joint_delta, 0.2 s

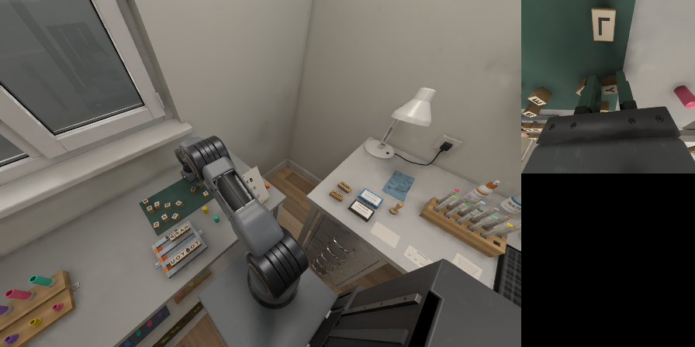R joints 4 59 71 0 50 -17, 628 -43 37, 0 0 -100, 22 -98 0, 27. Torso joints 477. Base. Camera -3 113 742, 48 -45 -75, -69 -73 0

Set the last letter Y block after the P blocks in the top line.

R499511493495500505492 B500500500
